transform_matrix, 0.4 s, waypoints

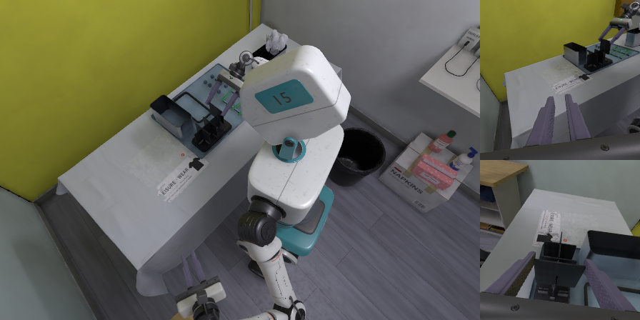R 497 -228 925, 19 80 -57, 97 -23 0, 91. L 205 399 1047, 73 -53 -44, -59 -81 0, 20. Base. Camera -19 447 1990, 24 -40 -88, -88 -48 -1
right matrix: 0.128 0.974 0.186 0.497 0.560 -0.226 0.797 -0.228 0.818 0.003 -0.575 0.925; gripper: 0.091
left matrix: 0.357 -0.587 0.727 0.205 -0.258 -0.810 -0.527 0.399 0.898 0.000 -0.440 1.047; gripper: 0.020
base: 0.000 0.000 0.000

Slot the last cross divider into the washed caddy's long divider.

right matrix: 0.129 0.974 0.187 0.497 0.562 -0.227 0.796 -0.228 0.817 0.003 -0.576 0.895; gripper: 0.085
left matrix: 0.358 -0.588 0.725 0.205 -0.259 -0.809 -0.528 0.399 0.897 0.001 -0.442 1.048
